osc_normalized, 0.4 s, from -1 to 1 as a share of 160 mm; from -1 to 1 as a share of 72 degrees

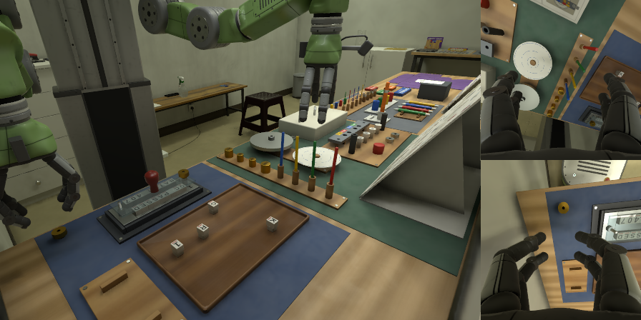R 391 -186 906, 1 -1 -100, -17 99 -1, 44, tips 19 -30 146, 18 30 147, -18 30 146, -18 -30 146. L 465 364 996, 0 0 -100, 57 -82 0, 126, tips 18 74 147, 18 -74 147, -18 -74 147, -18 74 147. Base. Camera 883 -100 1172, -76 46 -45, 53 85 -3

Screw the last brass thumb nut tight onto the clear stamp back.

[-0.114, 0.073, -0.052, 0.000, 0.004, 0.647, 0.30, 0.000, 0.000, 0.000, 0.000, 0.000, 0.000, 0.000, 0.000, 0.000, 0.000, 0.000, 0.000, 0.000, 0.000, 0.000, 0.000, 0.000, 0.000, -1.00, 0.000, 0.000, 0.000, 0.000, 0.000, 0.000, 0.000, 0.000, 0.000, 0.000, 0.000, 0.000, 0.000, 0.000, 0.000]
